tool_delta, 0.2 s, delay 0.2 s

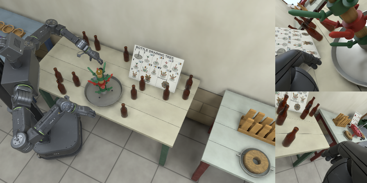R -345 1378 718, 0 100 0, 99 0 16, 81, tips 13 -10 103, 18 89 104, 3 90 105, -11 90 102, -24 88 86. L -362 1548 1292, 4 99 10, -93 0 36, 81, tips 13 11 103, 20 -89 104, 5 -89 105, -9 -34 55, -19 -34 49. Base. Camera 1727, -1 84 54, 100 1 0

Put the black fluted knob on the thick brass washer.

R500500500 L471499577498492491500t500500500i500500500m500500500r500500499l500500500 B500500500
